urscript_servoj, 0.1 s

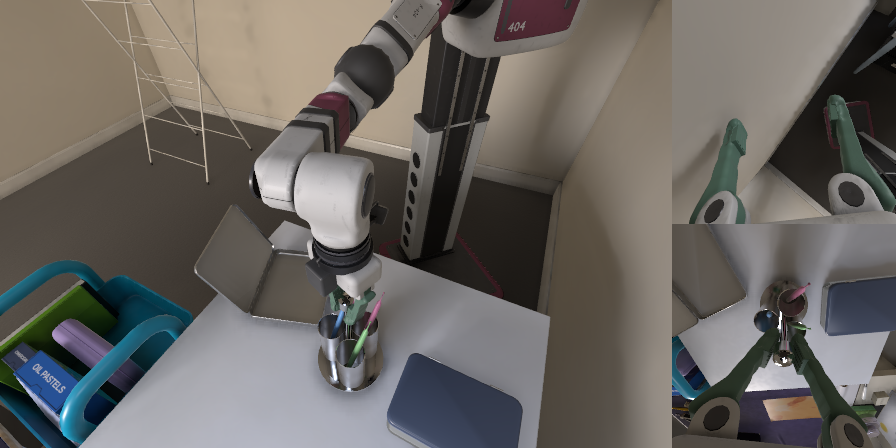R joints 48 56 27 -141 92 -149, 484 -525 967, 0 0 -100, 91 41 0, 13. L joints 42 129 129 -59 85 -139, 272 288 1285, 45 16 -88, 4 -99 -16, 100. Torso joints 818. Camera 724 -584 1376, -69 16 -70, 28 96 -6
servoj([0.8297, 0.9770, 0.4673, -2.4540, 1.6035, -2.6076]) # right
rq_move(221) # right
servoj([0.7402, 2.2548, 2.2548, -1.0221, 1.4900, -2.4237]) # left
rq_move(0) # left
set_torso([0.818])

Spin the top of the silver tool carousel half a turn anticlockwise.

servoj([0.8304, 0.9768, 0.4658, -2.4542, 1.6028, -2.8344]) # right
rq_move(167) # right
servoj([0.7388, 2.2556, 2.2543, -1.0221, 1.4887, -2.4244]) # left
